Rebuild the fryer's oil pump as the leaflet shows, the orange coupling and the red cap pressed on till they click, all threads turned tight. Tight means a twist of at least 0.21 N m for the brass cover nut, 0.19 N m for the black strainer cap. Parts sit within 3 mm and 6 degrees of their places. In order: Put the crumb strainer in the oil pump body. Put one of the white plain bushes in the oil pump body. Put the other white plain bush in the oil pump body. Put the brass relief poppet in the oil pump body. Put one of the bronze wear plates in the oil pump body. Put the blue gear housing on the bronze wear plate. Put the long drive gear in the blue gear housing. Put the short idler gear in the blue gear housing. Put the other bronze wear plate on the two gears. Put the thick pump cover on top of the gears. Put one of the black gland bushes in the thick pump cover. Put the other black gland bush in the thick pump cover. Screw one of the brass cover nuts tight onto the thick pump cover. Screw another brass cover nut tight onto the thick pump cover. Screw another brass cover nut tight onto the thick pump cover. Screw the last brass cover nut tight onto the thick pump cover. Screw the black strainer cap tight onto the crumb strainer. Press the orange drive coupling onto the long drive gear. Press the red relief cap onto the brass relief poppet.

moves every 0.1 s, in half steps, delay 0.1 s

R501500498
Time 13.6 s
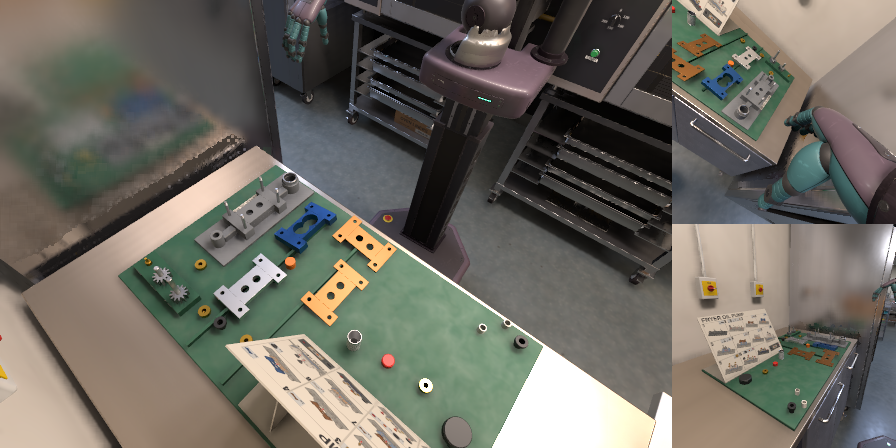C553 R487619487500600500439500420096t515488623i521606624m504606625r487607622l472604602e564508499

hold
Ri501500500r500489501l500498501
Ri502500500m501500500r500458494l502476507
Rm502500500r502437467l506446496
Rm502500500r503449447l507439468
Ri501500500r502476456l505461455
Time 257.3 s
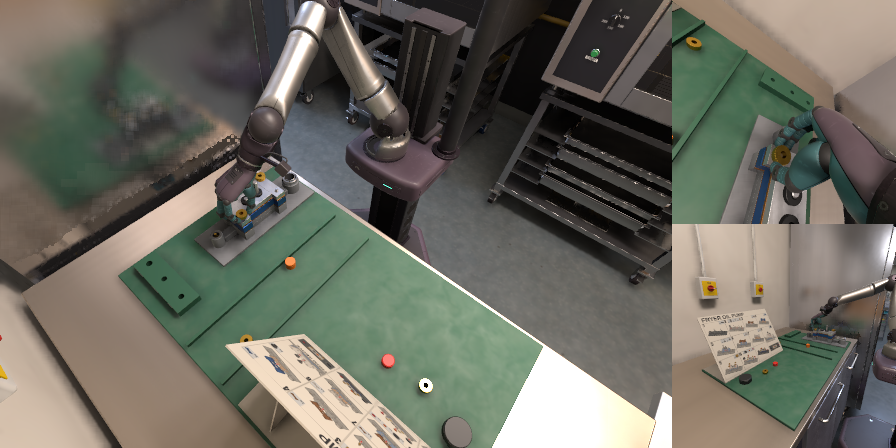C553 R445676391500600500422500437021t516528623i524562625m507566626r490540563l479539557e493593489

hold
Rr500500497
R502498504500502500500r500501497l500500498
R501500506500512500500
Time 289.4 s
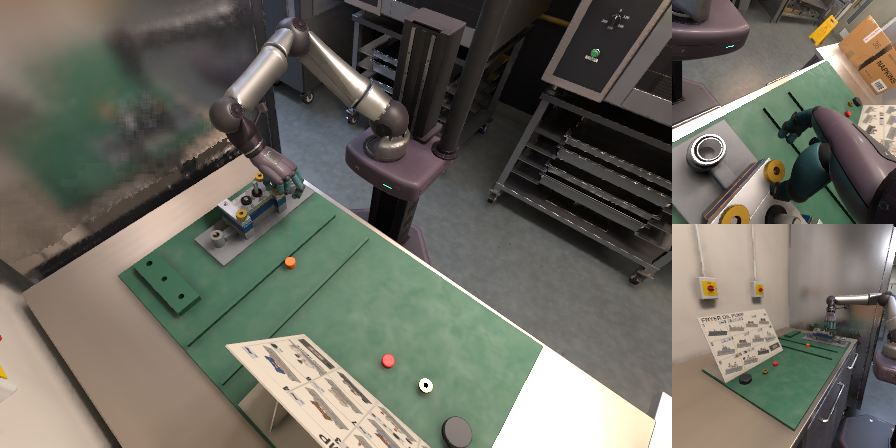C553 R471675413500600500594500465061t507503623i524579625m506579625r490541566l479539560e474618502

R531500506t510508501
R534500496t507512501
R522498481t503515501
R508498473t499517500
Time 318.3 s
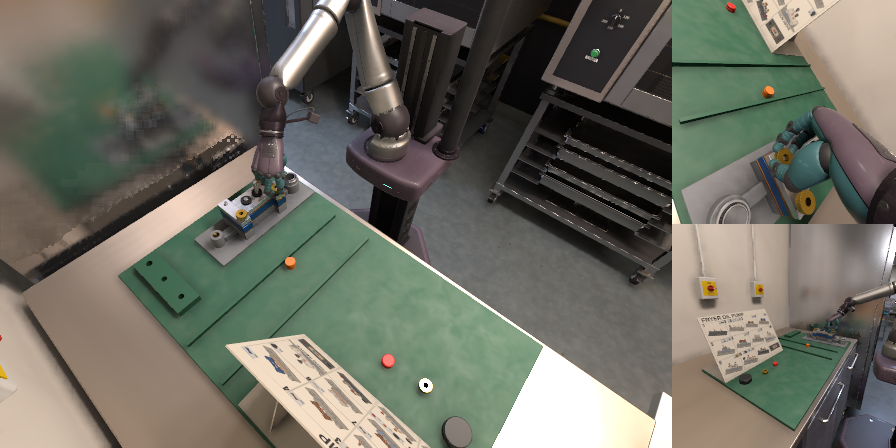C553 R466676413500600500490500400013t519530623i524554624m500561625r490543556l478542551e510592510

Rt498511497i499495498m504487495
Rt500500499i499501500m499499499
R494496505t500498500i499503500m498502499
R494496505t499496500i499504500m497503499
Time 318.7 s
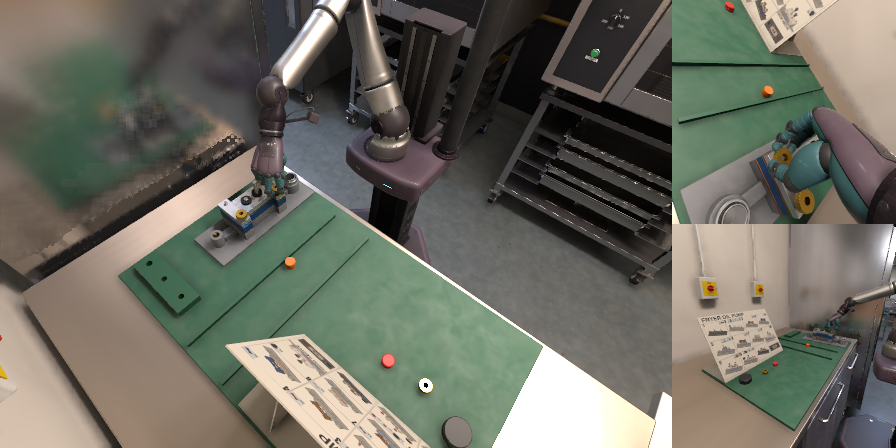C553 R466675414500600500490500401017t520528623i525556625m500563626r490543556l478542551e510592510

R492496504500492500500t498490501i501514500m498509499r500499502l500499501
R493500502500476500500t497492501i501517499m502511499r500499504l501497503
R499502502500462500500t497496501i500516499m505508500l501498505
R502502501500452500500i498507500m504503500r500499506
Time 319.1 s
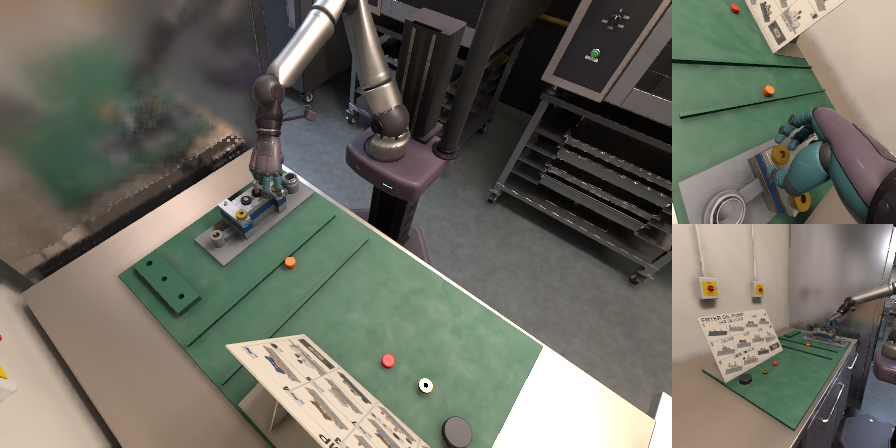C553 R465675414500600500500500400039t517520624i525574625m501574625r490541560l479539554e506595512

R502502501502450501500i498500501m504500501r500499505l500500502
R500500500500448500500t499500500i499497501m503499500r500499505l500500502
R500500500500448500500r500500502
R502500501500448500500r500500502l500500502
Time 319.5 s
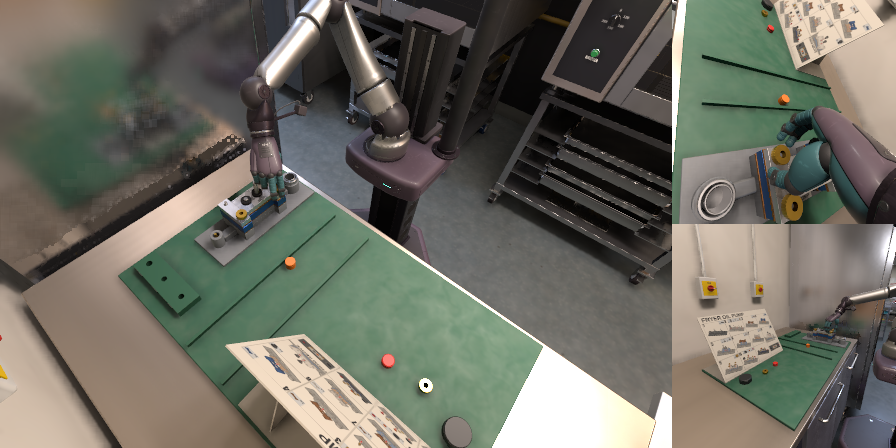C553 R465675414500600500528500404038t515521624i524574626m506573625r490540565l478539557e496603514

R502500501500448500500r500500501
R503500500500448500500l501500502
R501498498500448500500
R501498498500448500500
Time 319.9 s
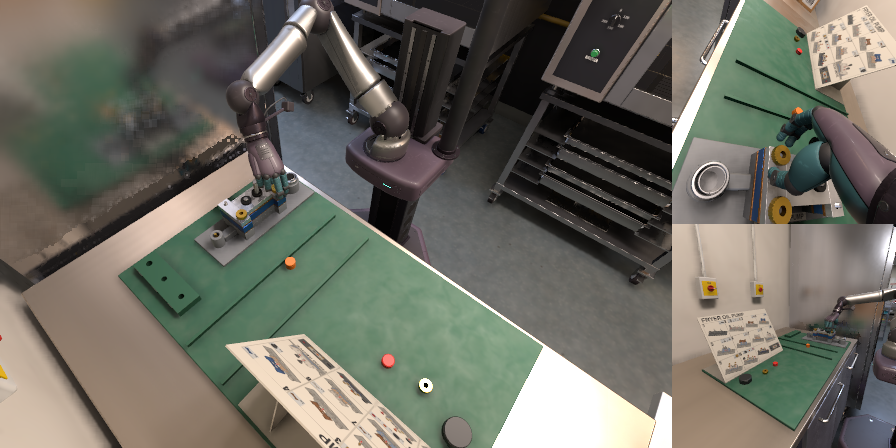C553 R465675414500600500554500416038t515520624i524574626m506573625r490540566l479539559e487610512

R502498501500448500500
R502500501500448500500
R502500501500448500500
R503500500502448501500
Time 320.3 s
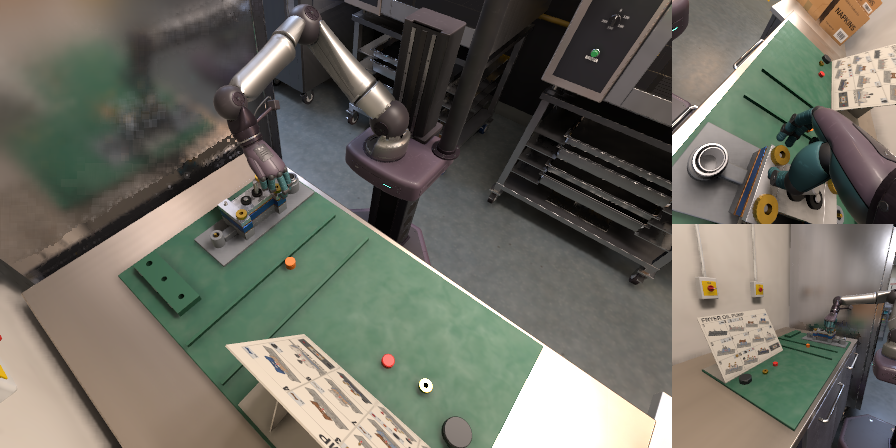C553 R465675414500600499576500435038t515520624i524574626m506573625r490540566l479539559e480615508

R503498500502448501500
R503498500502448501500
R502498501501458498500
R502500501501472498500
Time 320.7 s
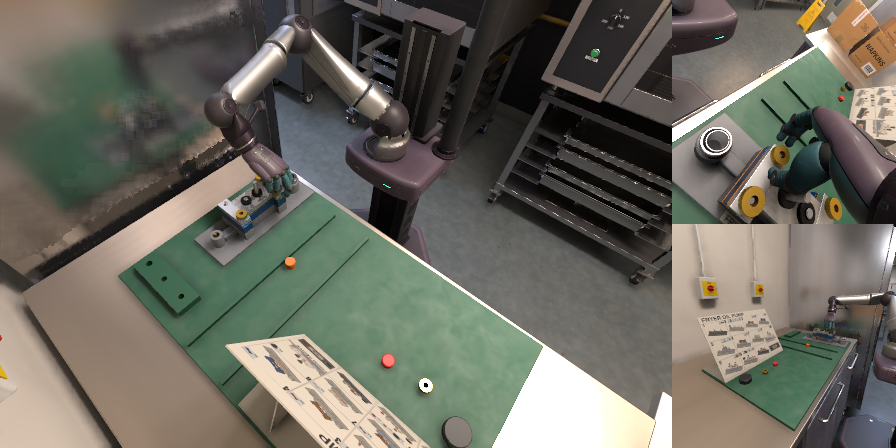C553 R465675414500600500591500459038t515520624i524574626m506573625r490540566l479539559e474619502

hold
hold
hold
R503498500
hold
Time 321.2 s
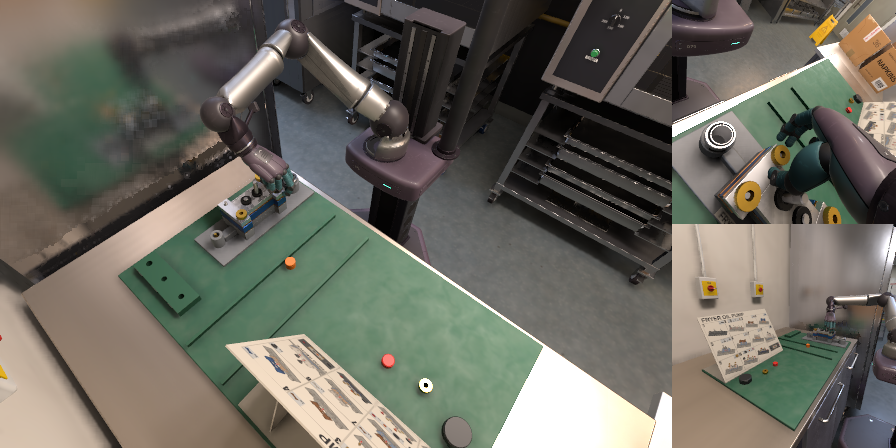C553 R465675414500600500594500465038t515520624i524574626m506573625r490540566l479539559e473619500

hold
hold
R503498500
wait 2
Rt500504500i500494500m500495500
hold
R502498501i500494500m500495500
R502498501499502502500t500503500i500494500m500495500
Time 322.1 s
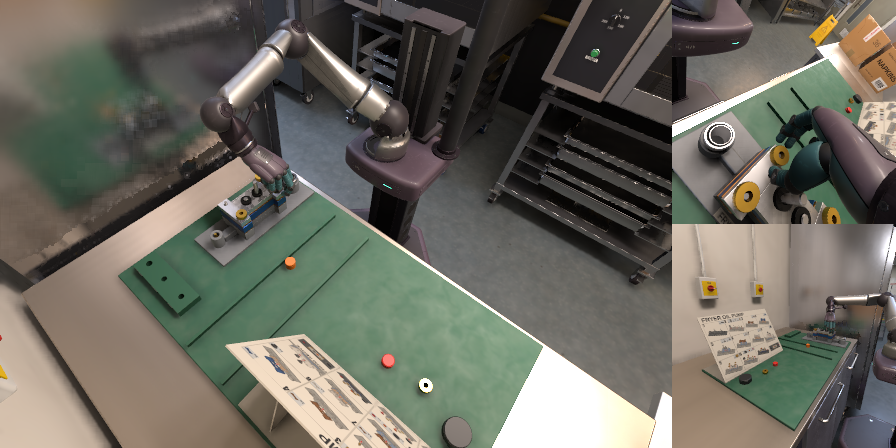C553 R465675414500600500594500465030t515524624i524568626m506569625r490540566l479539559e473619500

R502498501499512502500t500503500i500494500m500495500
R503498502500522500500t500503500i500494500m500495500
R503498502500530500500t500499500i500494500m500495500e515494527
R502498501500530500500i500499499m500495500
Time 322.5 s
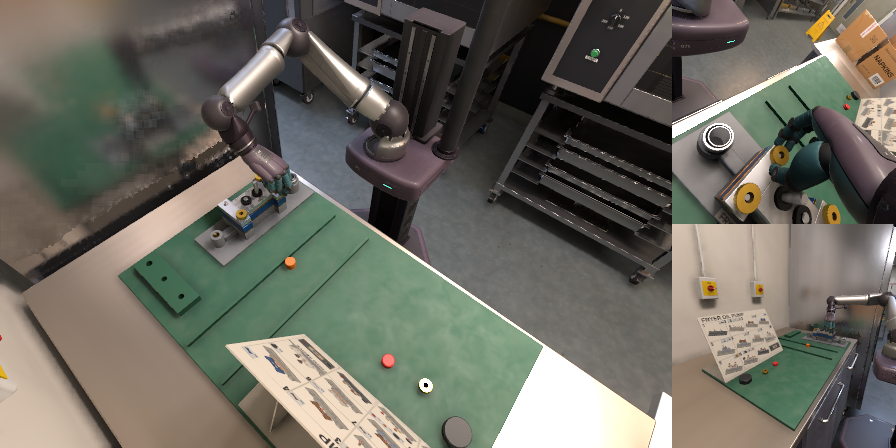C553 R465675414500600500591500458023t515525624i524563626m506564625r490540566l479539559e475618502

R502500501500522500500t500506499i499496499m500498499
Rt501519495i498491496m500493496r500500497l500500498
Rt503529490i497485494m500487493
Rt504530489i497484494m499486493r500500497l501500497
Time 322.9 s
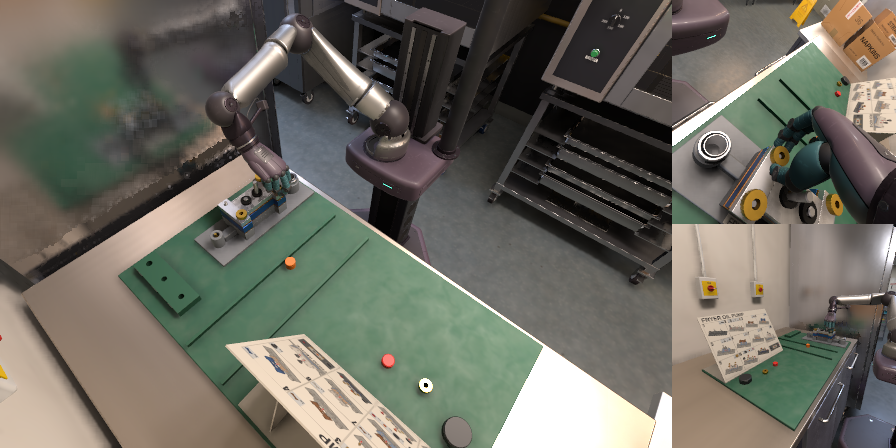C553 R465675414500600500585500448020t515527624i524561625m506562625r490540565l479539558e476618505

Ri497484494m499486493r500500497
Rr500500497l501501498
R500498500499508502500m500486494r500500497l500500498
R502498501499518502500r500500497l500500498
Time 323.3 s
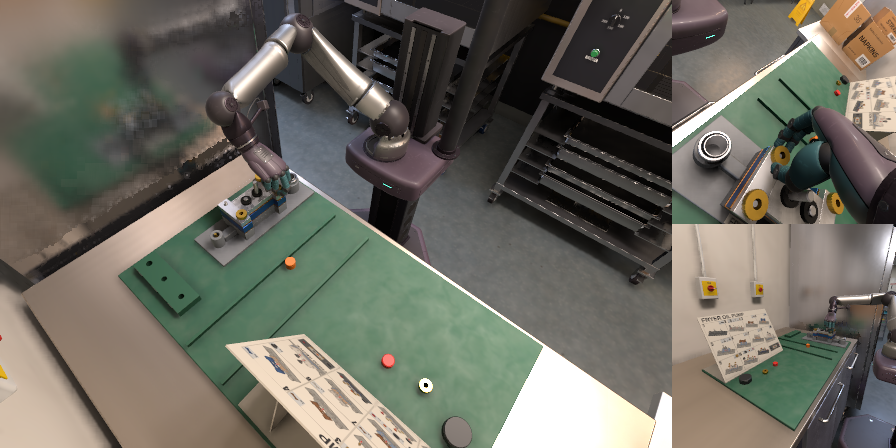C553 R465675414500600500585500448019t514528624i523561625m505562625r490540561l479540555e476618505

R502498501499530502500
R502498501500536500500r500501497l500501498
R500498500500540500500
R500498500500540500500
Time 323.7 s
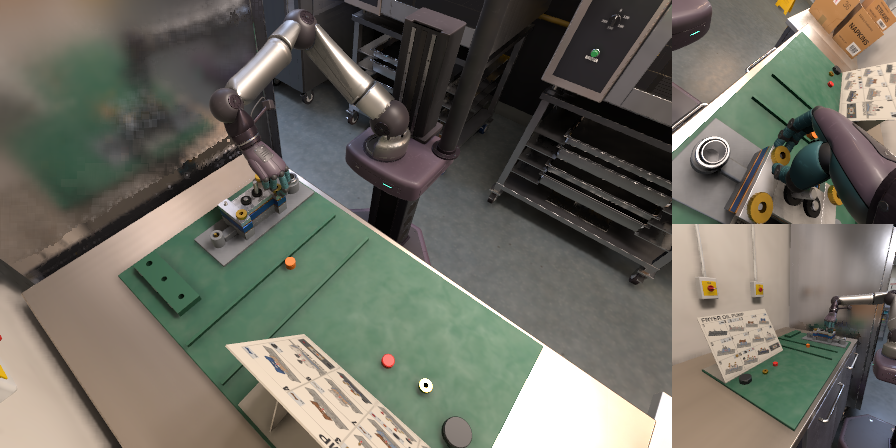C553 R465675414500600500576500435019t512528624i523560625m506563625r490541558l479540553e480615508

R500498500500542500500t509529490r500501498l500501499
R500498500499542502500
R498498499499538502500
R502500501500500500500t514529489m499483492r499501499l500501499
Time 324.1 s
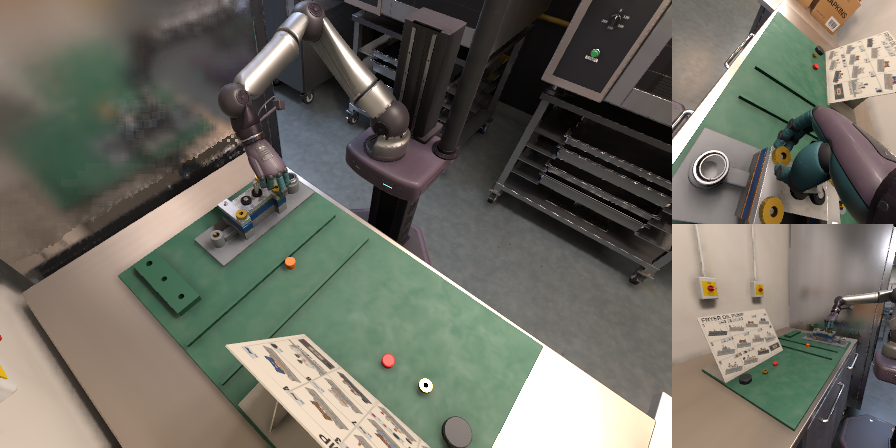C553 R465675414500600500560500420018t508528623i524559625m506564626r490542556l478541552e486610512

R500500500
hold
hold
Rt505528489i498487495r500501500
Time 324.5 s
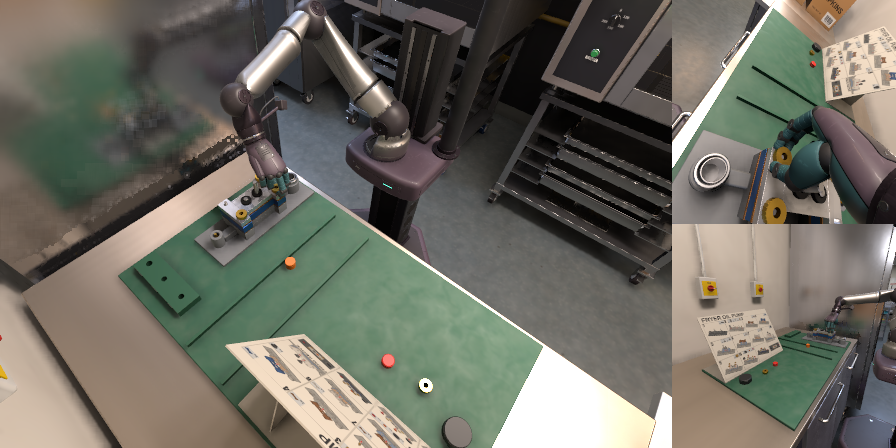C553 R465675415500600500562500422018t517528624i523558625m506563625r490542556l478542551e484612511

hold
R498498499500506500500
R497498498499514502500
R495498496499520502500
R494498498499524502500
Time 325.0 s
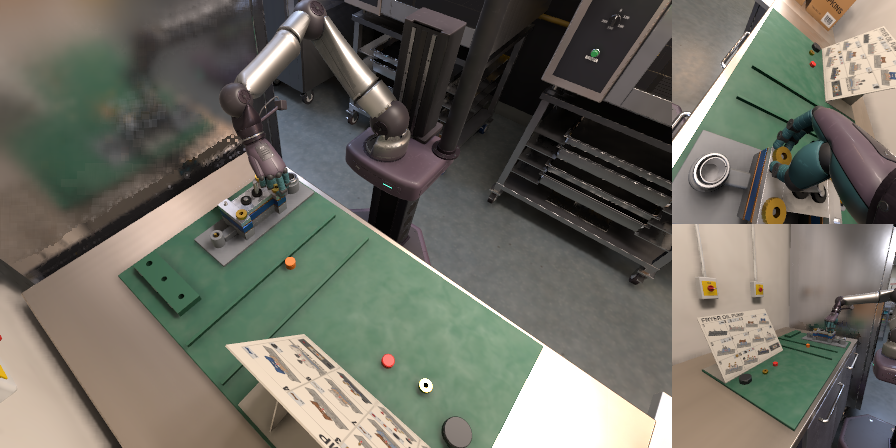C553 R465675414500600500560500420018t517528624i524558625m506564625r490543556l478542551e486611512

R492498497499526502500
R491498496499526502500t503528489i497488495
R488498496499524502500t496524491m499482492
R498500499500500500500
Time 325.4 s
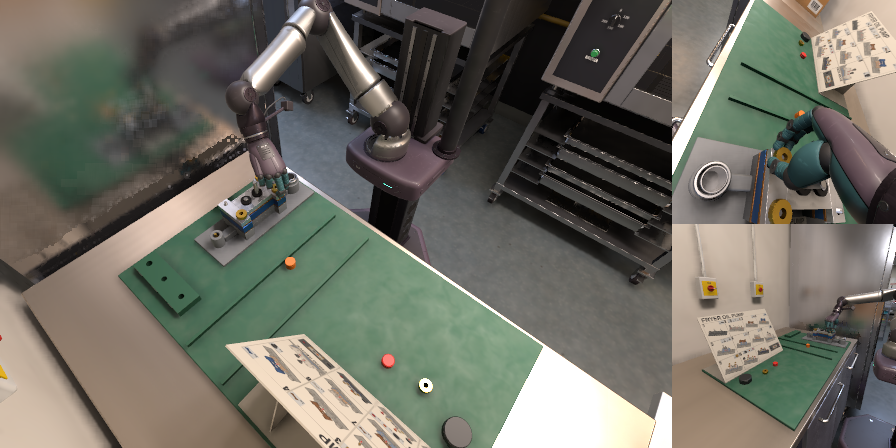C553 R466675414500600500549500413014t522532623i524557624m506564625r490543556l478542551e489608513

hold
hold
Rt496525490i498491496
hold
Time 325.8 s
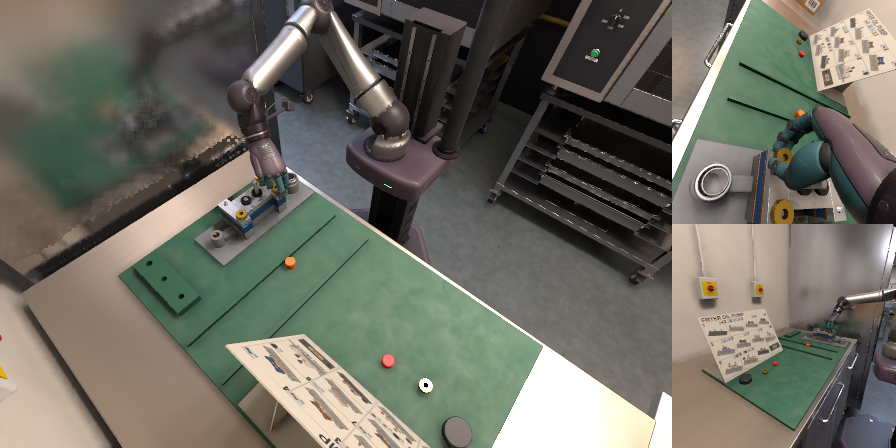C553 R466675415501600500550500414013t520531623i524556624m507563625r490543556l478542551e489608513

hold
Rt497523491i498493497m499483492
Rt497511497i499497499m499491497
R496498499t500499500i500501500m500500501
R496496499t500498500i500502500m500502500
R496496499500498500500t500496500i500504500m500504500
R496498499500488500500t498490500i501513500m500510499r500498502l500499502
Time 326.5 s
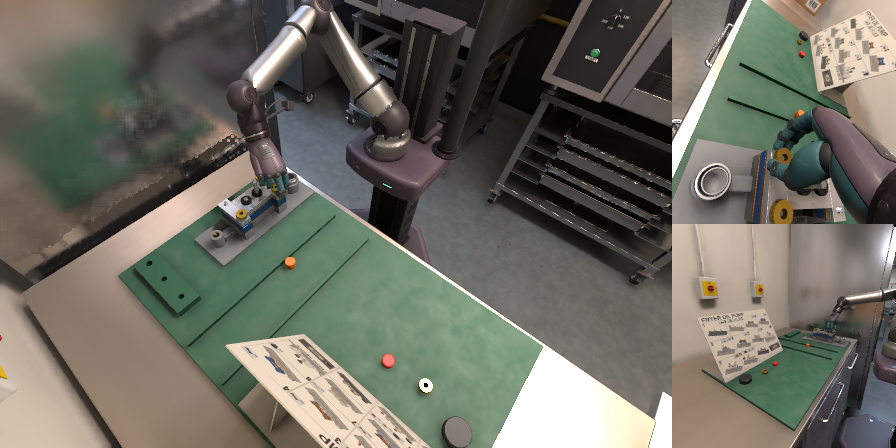C553 R466675414501600500550500414019t521529624i524559624m507566626r490543556l478542551e489608513

R496498499500474500500t496489500i500515500r500499504l500499503
R498500499500464500500t495494501i500513501m500505500r500497504l501498506
R498500499499460502500i499505501m500501500r500499506l501499504
R498500499499458502500m500499500r500499503l500500503
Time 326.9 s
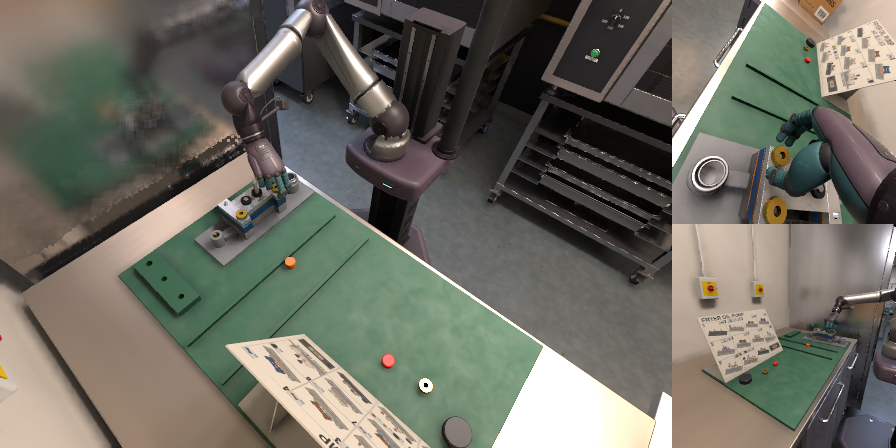C553 R465675414500600500562500421040t516519624i524574625m506574626r490541560l478540555e484612511

R498500499500458500500t499501500r500500502l500500502
R498500499500458500500i500499500r500500502
R498500499500458500500
R497500500500458500500r500500502l501500501
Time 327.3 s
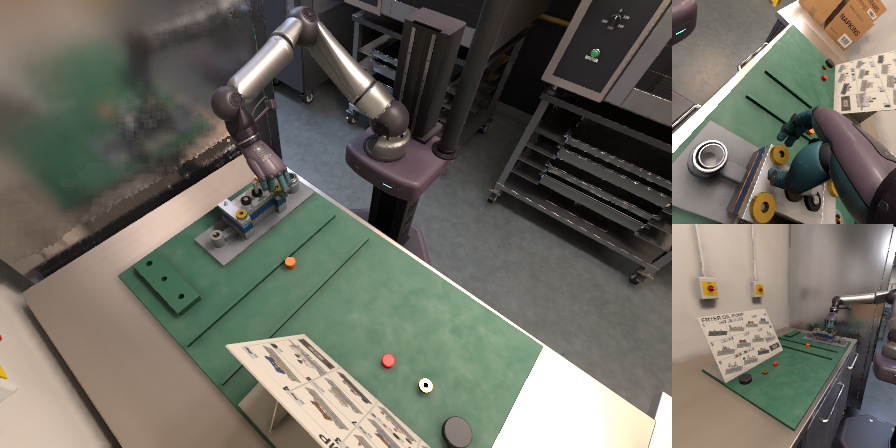C553 R464675414500600500578500438039t515520624i523574625m506573626r490540564l478540558e478616506

R497502500500460500500r500500502
R498500499500470500500
Rl500499501
hold
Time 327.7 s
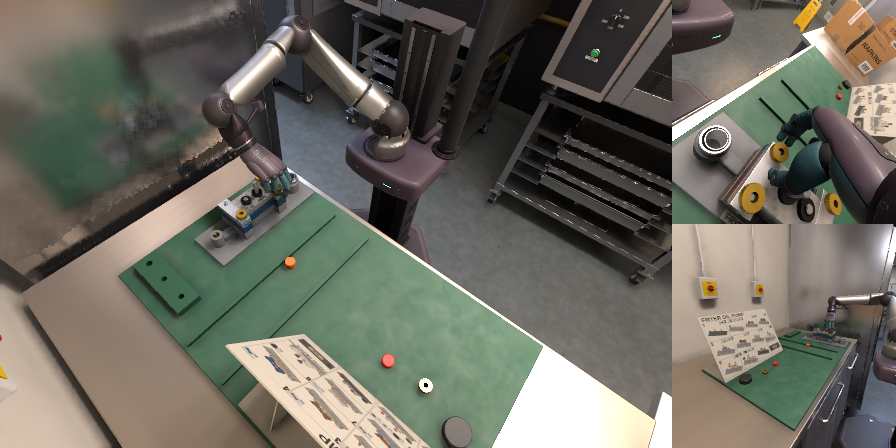C553 R463675414500600499589499455038t515520624i524573625m506573626r490540566l479540559e474619502

hold
hold
R505500504502500501500t500505500i500495500m500494500
R508498503
R508498503t500505500i500495500m500494500
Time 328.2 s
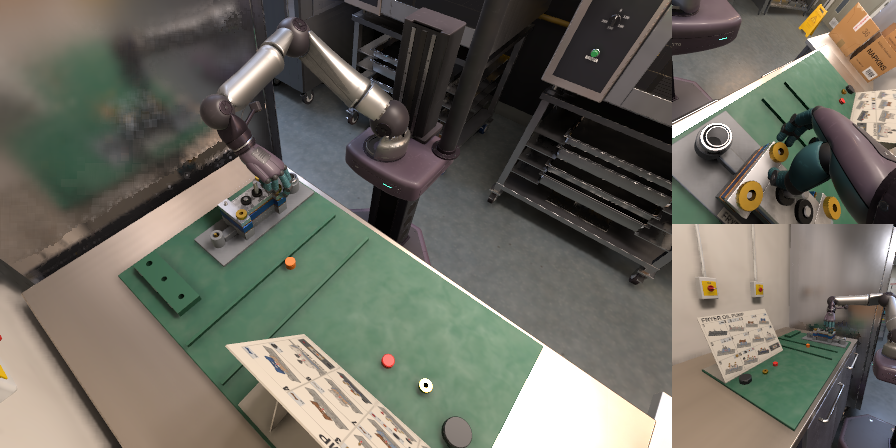C553 R464675414500600500590500456034t515522624i524571625m506570626r490540566l478539559e474619502

R506498502500500503500t500504500i500495500m500494500
Rt500504500i500495500m500494500
Rt500504500i500495500m500494500
Rt500500499i500497500m500500499
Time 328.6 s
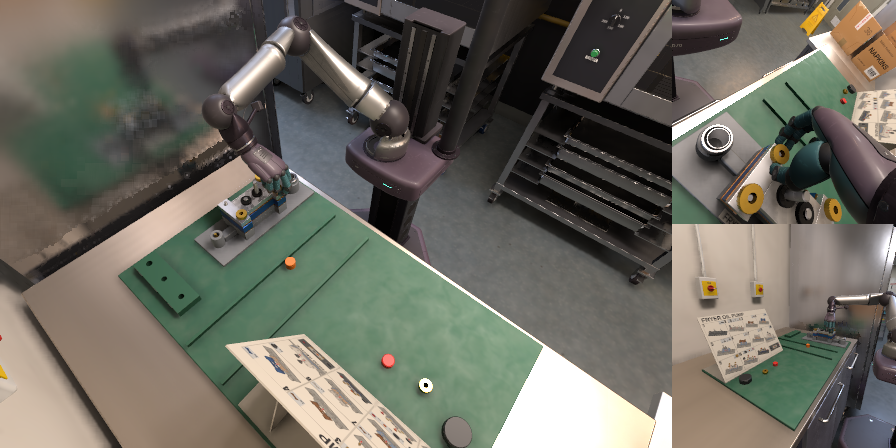C553 R464675414499600500590501456023t515527625i524565626m506564626r490540566l478539559e475618502

Rt501511497i499495498m500494497r500500499l500500499
Rt502522493i499490497m499489495r500500497l501500497
Rt502525492i498488496m499487495
Rt502520494i499491497m499489496r500500497l501501497
Ri498490497r500500497l501501497
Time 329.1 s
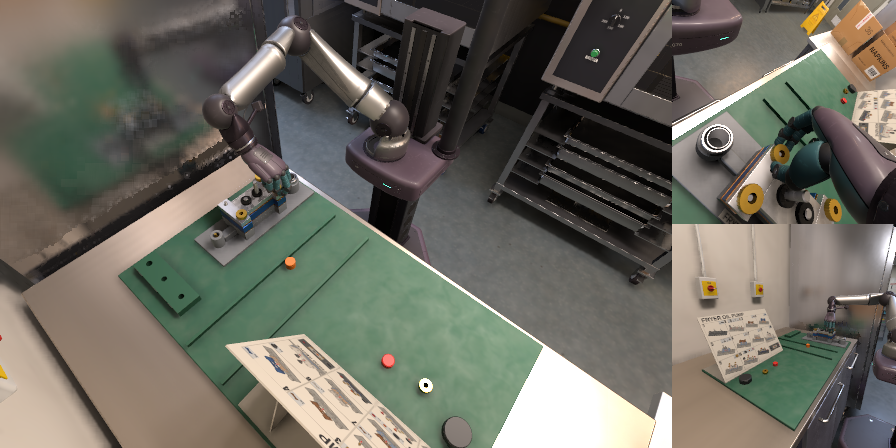C553 R464675414499600500590501456019t515529624i524564625m506563625r490540563l479539557e475618502

hold
Rr500500497l500500498
R502498501500504500500
R502498501500512500500r500501497l500500498
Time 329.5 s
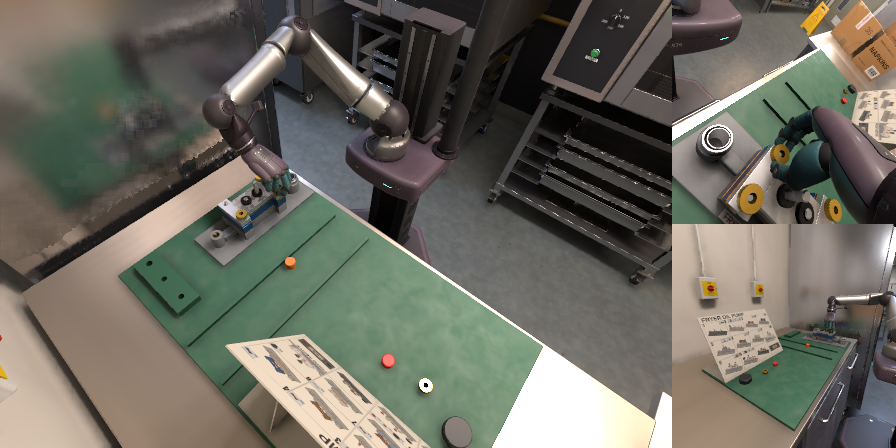C553 R464675414499600500590501456020t515529624i524564625m506563625r490540560l479540554e475618502

R502498501500520500500
R502498501500524500500
R502498501500524500500t503522493i498489497m500488495r500501498l500501499
R502498501500524500500t504525491i498487496m500486494
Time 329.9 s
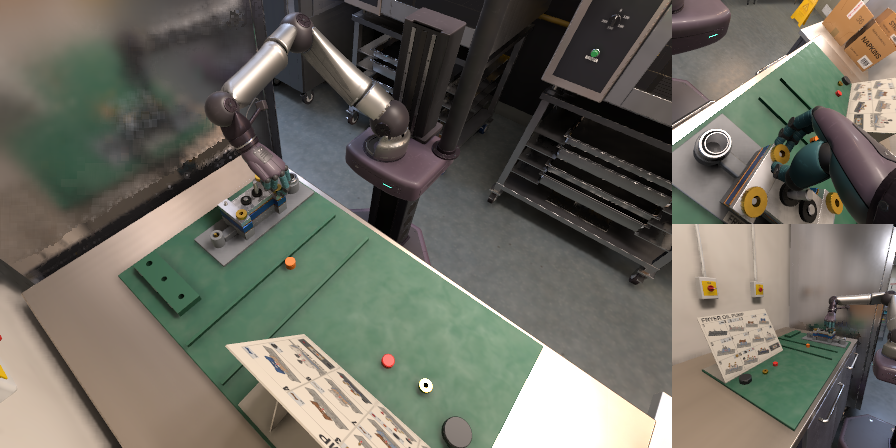C553 R464675414499600501584501446019t513529624i524563625m506563626r490541557l479540552e477616505

R502498501500526500500t505528489i498486495m500485493
R502498501500526500500r499502499l500501499
R502498501500526500500
R502498501499526502500t508528490e518492519
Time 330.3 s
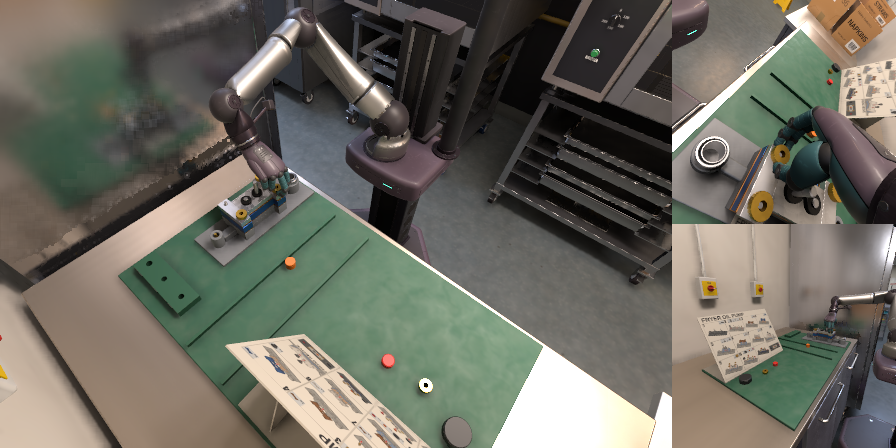C553 R464675414500600501576501435019t511530624i524562625m507564626r490543556l478542551e480614507

R500498500499526502500
R500498500499526502500
R500498500500522500500t511528489m498483492
R500498500500518500500
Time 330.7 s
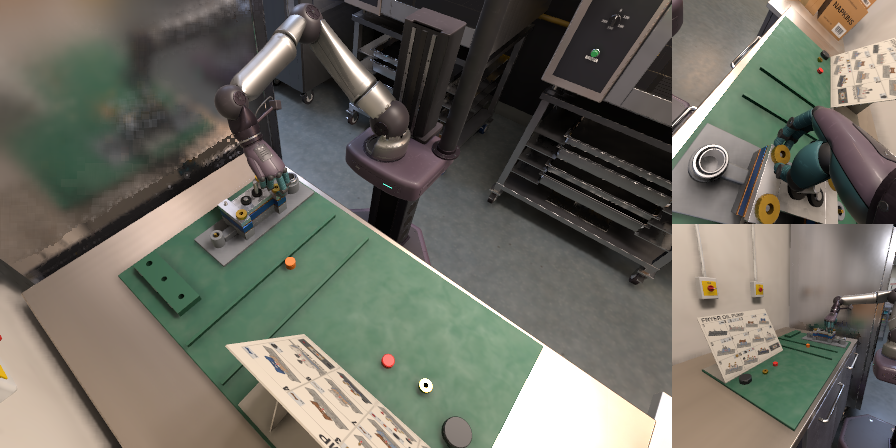C553 R465675414500600501567501426018t509530623i525562625m507564626r490543556l478542551e483613510

R500498500500514500500t513528489
R500498500500512500500
R500498500499510502500t515528489
R502498501500510500500
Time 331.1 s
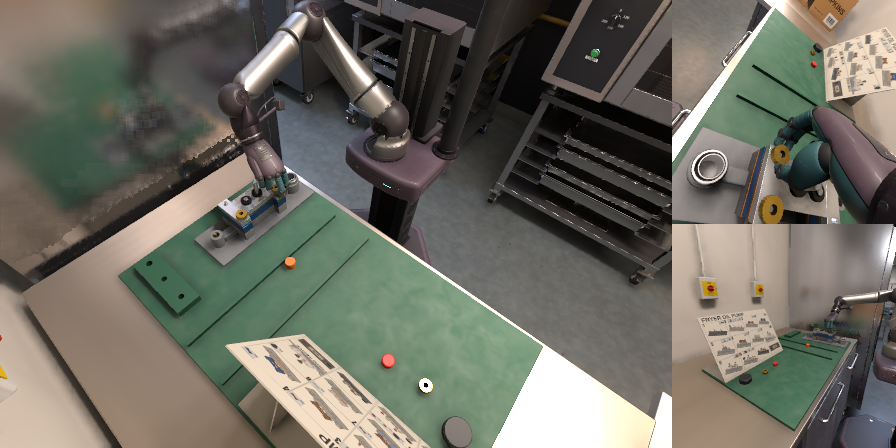C553 R464675414500600500562501421018t511530624i525563625m506562625r490543556l478542551e484612511

R505498504500510500500i496485495m499486494
R505498504500510500500
R505498504500508500500
R505498504500508500500
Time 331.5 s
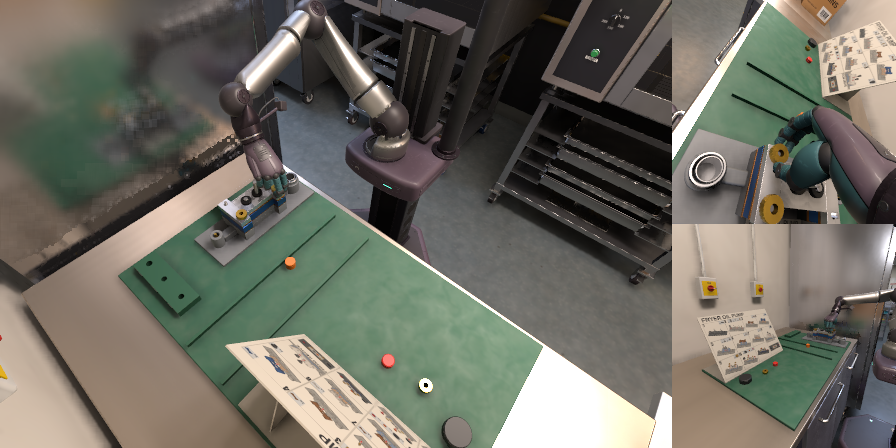C553 R464675414500600500558500418018t511530623i523564625m506562625r490543556l478542551e485611511

R505498504500508500500t514528489i498484494m500487494
R505498504500510500500
R505498504500510500500
R505498504502510501500
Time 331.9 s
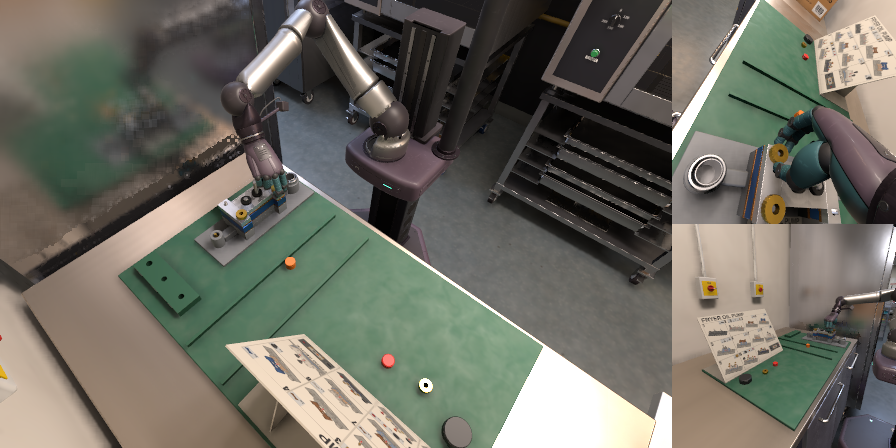C553 R464675414500600500554500416018t511530624i525564625m507562625r490543556l478542551e487610512

R505498504502510501500t516528489i496484494
R506498505501510498500
R506498505501510498500
R506500505500508500500
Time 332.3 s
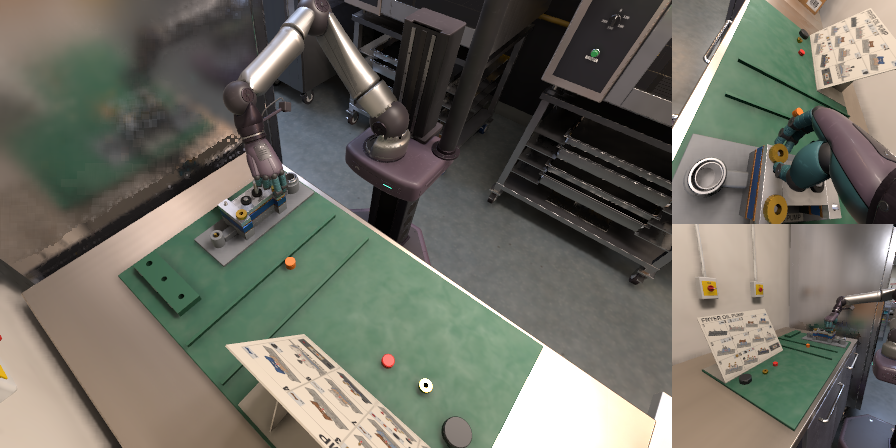C553 R464675414500600500550500413018t511530624i524564625m507562625r490543556l478542551e488609512

R505500504500508500500
R502498501500498500500t518528488i497483494
hold
hold
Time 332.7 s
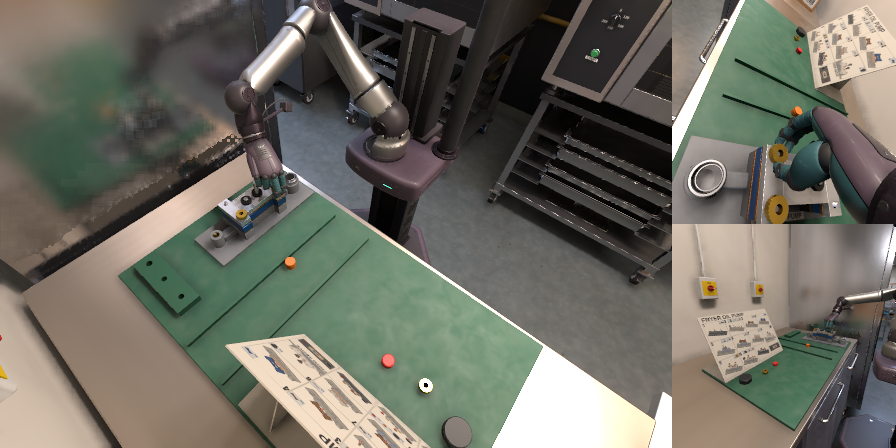C553 R463675413499600500550500413017t513530624i523565625m507560624r490543556l478542551e488609512

Ri498482493m499490496
Ri498481493m499495499
Rt507514496i499490497m500498499
R512496504t500499500i499500500m501500500
Rt500497500i500502500m501503500
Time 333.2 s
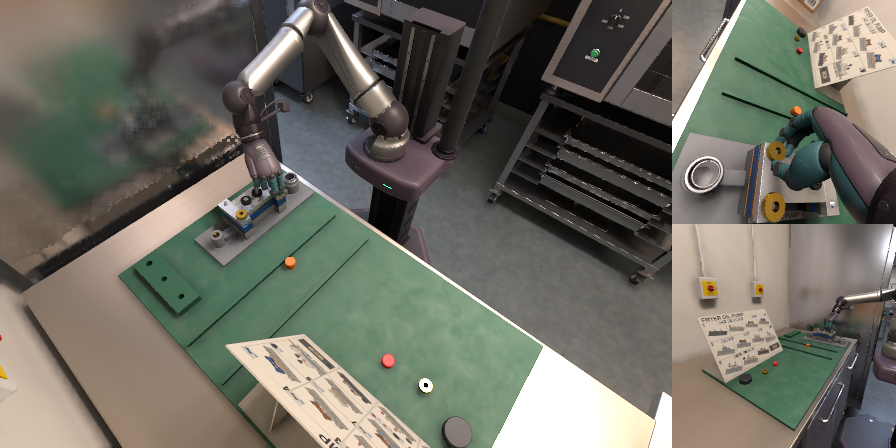C553 R463675413499600500550500413017t515530624i523566626m506557623r490543556l478542551e488609512

Rt501496500i500504500m500504500
R512484501t501490500i500509499m500514500r500499502l500499501
R511464499t501486500i500511499m500519500r501497503l501497503
R524452475500502500500t500490501i501507500m500518501r500499505l500499504
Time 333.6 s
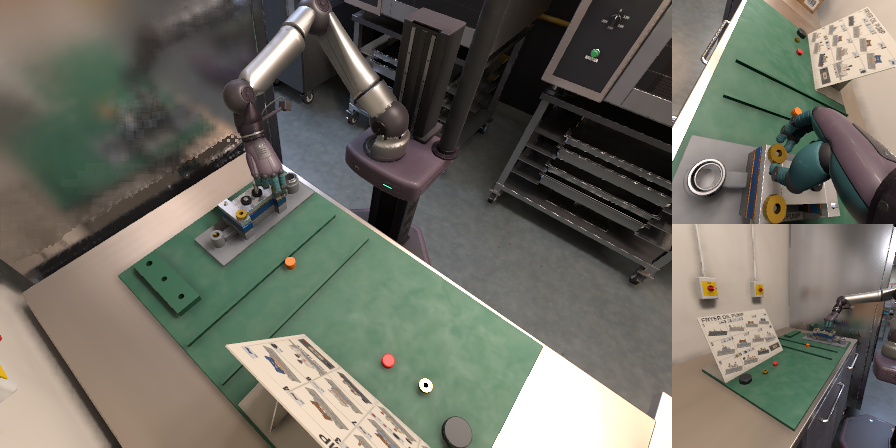C553 R464673414500600500550500413037t516521624i523575625m506570624r490542557l478540552e489608512

R545458441500508500500t500496500i501502500m500508501r500499503l501499503
R571472408500512500500t499500500m500500501r500501505l500501504
R588488386500514500500i500499500r500499505l501499505
R595500376500516500500r500499505
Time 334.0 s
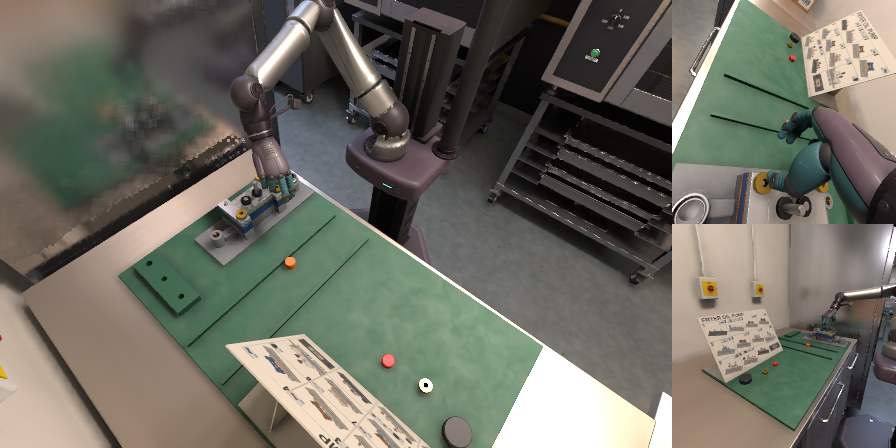C553 R473668402500600501545501411046t515516624i524577625m506577625r490541563l478540557e491601505

R599508371500516500500
R600512373500518500500
R601516371498518499500
R601518371497518500500
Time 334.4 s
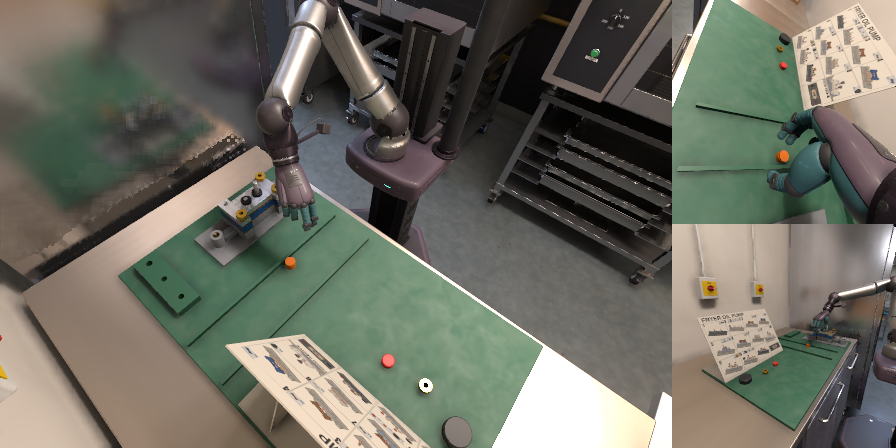C553 R489670381500600502536501407046t515516624i524577625m506577625r490540566l479539559e492594488

R598518371497516500500
R598520371497516500500
R598520371497518500500
R600522373497518500500
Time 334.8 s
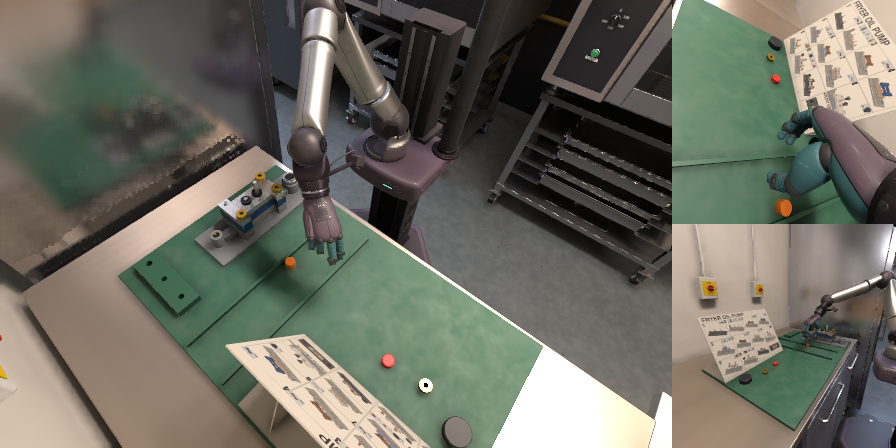C553 R504673360501600501528501404046t515516624i524577625m506577625r490540566l479539559e497590467

R598522371497518500500
R598524371497518500500
R598526371499518502500e554514367
R597526373499516502500e560522369
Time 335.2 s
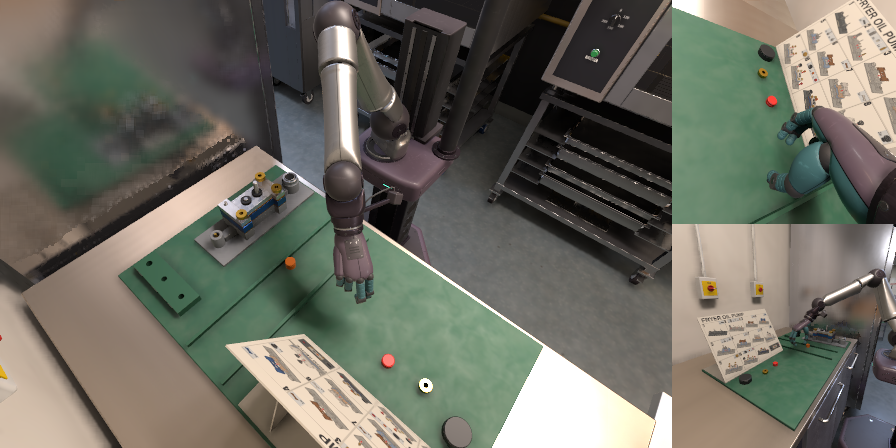C553 R520677339501600501518501402046t515516624i524577625m506577625r490540566l479539559e504590446

R597528373499516502500e566530371
R597530373497516500500e573536372
R597530373497518500500e578546376
R595532376499518502500e581556381
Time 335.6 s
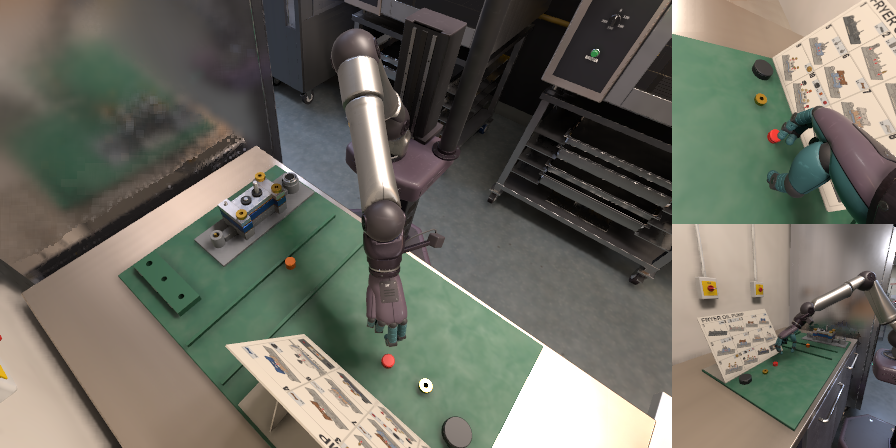C553 R536682318501600501509501400046t515516624i524577625m506577625r490540566l479539559e515595425

R591534381499518502500e581564388
R581534394498514503500
R567532415498512503500
R545524441
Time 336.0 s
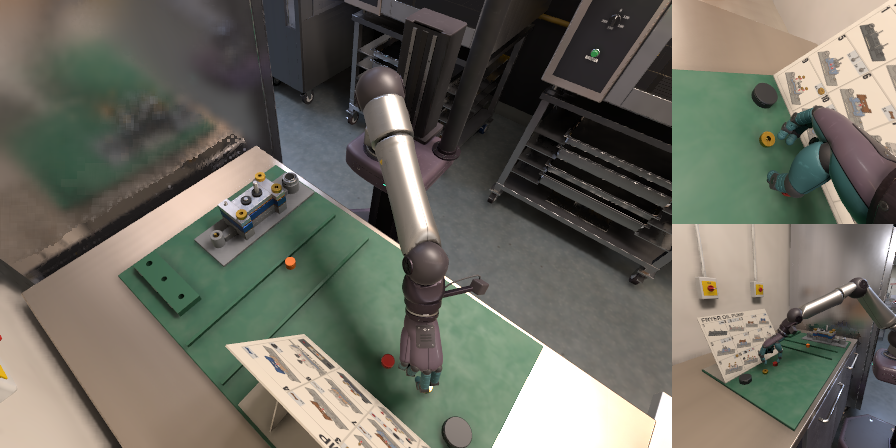C553 R550687301501600501501501400046t515516624i524577625m506577625r490540566l479539559e527605409

R524514468
hold
hold
hold
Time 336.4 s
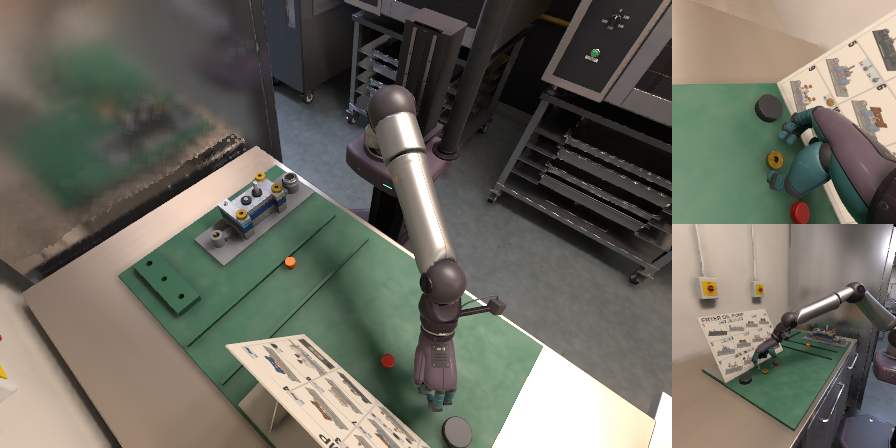C553 R553689296500600500499500400046t515516624i524577625m506577625r490540566l479539559e530608406

R500500503
R499502502t500504500i500495500m500495500
R490518503
R484536501498502499500t500504500i500495500m500495500
R483542502t500503500i500496500m500495500
